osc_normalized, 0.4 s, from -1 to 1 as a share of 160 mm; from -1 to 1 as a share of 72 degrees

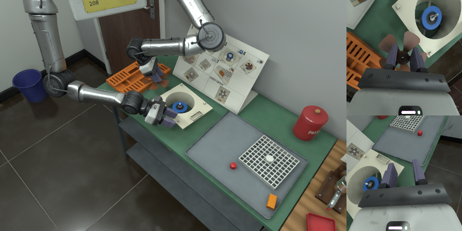R 492 85 142, 54 75 -38, 81 -58 0, 38. L 230 125 143, 28 43 -86, 84 -54 0, 32. Base. Camera 1083 -175 958, -58 26 -77, 40 91 0

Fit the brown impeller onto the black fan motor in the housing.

[0.000, 0.000, 0.000, 0.000, 0.000, 0.000, 0.19, 0.000, 0.000, 0.000, 0.000, 0.000, 0.000, 0.39, 0.523, 0.221, -0.001]
